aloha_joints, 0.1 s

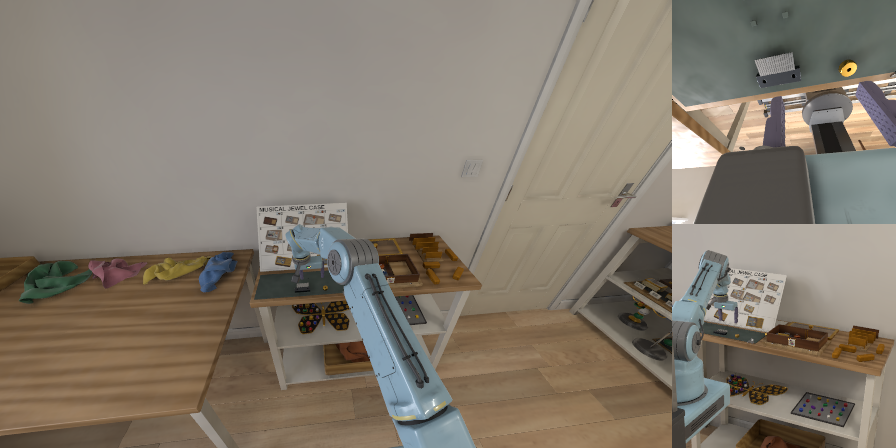R joints -13 62 18 57 -39 71 10, 704 241 884, 5 0 -100, 2 -100 0, 71. Torso joints 524. Base. Camera 29 176 1535, 85 -8 -52, -10 -100 0
[-0.234, 1.089, 0.307, 0.995, -0.677, 1.234, 0.179, 0.98, 0.524, 0.000, 0.000, 0.000]

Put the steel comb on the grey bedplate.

[-0.302, 1.168, 0.294, 0.880, -0.680, 1.311, 0.179, 0.98, 0.524, 0.000, 0.000, 0.000]
